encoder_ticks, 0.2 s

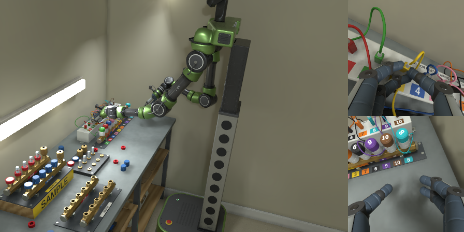R joints 24 -12 111 53 -82 64, 499 -274 142, 57 0 -82, -14 -98 -10, 50, tips 0 -34 146, 12 33 147, -12 33 147. L joints -9 25 51 80 -35 46, 768 56 105, 74 -10 -67, 19 -92 34, 0, tips 0 10 144, 12 -11 145, -12 4 141. Torso joints 733. Base. Camera -161 1931 1119, 18 -89 -41, -96 -24 10
2318,1915,3311,2655,1113,2774,50,0,-34,146,12,33,147,-12,33,147,1949,2329,2633,2957,1655,2577,0,0,10,144,12,-11,145,-12,4,141,733,0,0,2048

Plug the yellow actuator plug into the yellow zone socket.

2317,1917,3310,2654,1113,2775,50,0,-33,145,12,33,147,-12,33,147,1949,2339,2603,2982,1658,2547,0,0,-4,138,12,11,134,-12,8,139,733,0,0,2048
